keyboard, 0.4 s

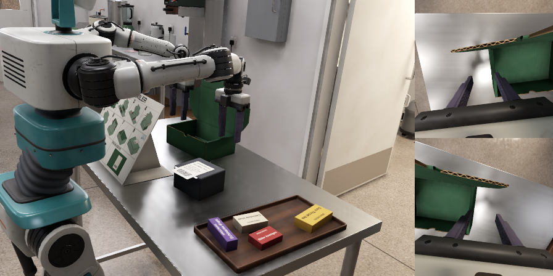R 112 472 1327, 2 100 2, 68 0 -73, 67. L -91 472 1552, 0 100 0, 67 1 -74, 62. Base. Camera 573, 2 34 94, 100 -7 0

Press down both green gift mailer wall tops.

R> a1 f6 w3 j1 L> a1 f6 w3
